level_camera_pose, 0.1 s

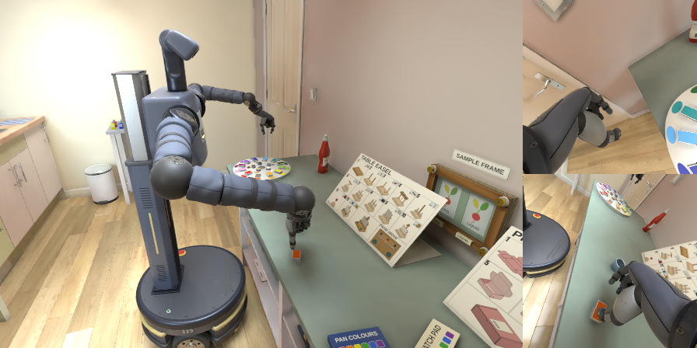R 87 547 735, 0 100 1, 10 -1 100, 34, tips 15 13 124, 15 80 125, 6 43 74, -10 40 66, -21 39 60. L 29 456 1634, 0 100 0, -91 0 -43, 19, tips 16 -23 125, 15 -70 126, 7 -43 74, -10 -40 66, -21 -39 60. Base. Camera 604, -1 41 91, 100 2 0
R522637434500600501510499600034t500500500i500500500m500500500r500500500l500500500 L507614658500600500409500457019t500500500i500500500m500500500r500500500l500500500 B500500500

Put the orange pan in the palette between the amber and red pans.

R524640428500600500512500599034t500501500 L507614659500600500410500457019
